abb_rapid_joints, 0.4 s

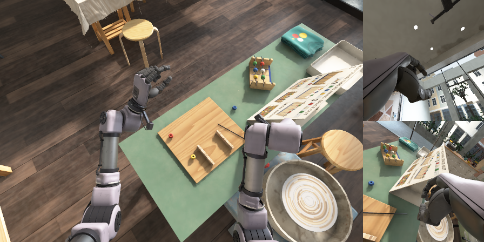R joints 9 -3 116 -33 -97 46, 460 -341 193, 8 2 -100, 54 -84 3, 5, tips 16 32 109, 22 61 110, 5 44 74, -11 40 66, -27 38 59. L joints 18 2 88 132 -44 -96, 616 49 345, 64 -77 5, -10 -15 -98, 23, tips 15 -20 124, 23 -72 125, 5 -44 74, -11 -40 66, -27 -38 59. Torso joints 555. Base. Head 0 65. Camera 221 0 806, 43 0 -90, 0 -100 0
T_ROB_R: MoveAbsJ [9.3,-3.0,116.4,-32.5,-97.0,45.9], vmax, fine, tool0;
T_ROB_R: g_MoveTo 5.3;
T_ROB_R: Set_thumb [15.6,31.9,108.6];
T_ROB_R: Set_index [22.1,60.9,109.7];
T_ROB_R: Set_middle [5.0,43.6,73.9];
T_ROB_R: Set_ring [-11.3,40.1,65.9];
T_ROB_R: Set_little [-27.1,37.7,59.3];
T_ROB_L: MoveAbsJ [17.9,1.6,88.3,132.0,-43.7,-96.5], vmax, fine, tool0;
T_ROB_L: g_MoveTo 22.7;
T_ROB_L: Set_thumb [14.9,-20.1,124.0];
T_ROB_L: Set_index [22.7,-72.0,125.4];
T_ROB_L: Set_middle [5.0,-43.6,73.9];
T_ROB_L: Set_ring [-11.3,-40.2,65.6];
T_ROB_L: Set_little [-27.1,-37.9,59.0];
Set_torso [554.7];
Set_base [0.0,0.0,0.0];
Set_head [0.0,64.6];

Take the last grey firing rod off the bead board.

T_ROB_R: MoveAbsJ [6.3,-3.5,101.6,-33.9,-84.9,55.1], vmax, fine, tool0;
T_ROB_R: g_MoveTo 5.5;
T_ROB_R: Set_thumb [15.2,31.1,108.6];
T_ROB_R: Set_index [22.4,61.7,109.7];
T_ROB_R: Set_ring [-11.4,40.1,65.9];
T_ROB_R: Set_little [-27.1,37.7,59.4];
T_ROB_L: MoveAbsJ [17.9,1.6,88.3,132.0,-43.6,-96.6], vmax, fine, tool0;
T_ROB_L: g_MoveTo 23.1;
T_ROB_L: Set_thumb [14.8,-19.7,124.0];
T_ROB_L: Set_index [22.7,-71.8,125.4];
T_ROB_L: Set_middle [5.0,-43.6,74.0];
T_ROB_L: Set_ring [-11.4,-40.2,65.7];
T_ROB_L: Set_little [-27.2,-37.8,59.1];
Set_base [0.2,-0.2,0.0];
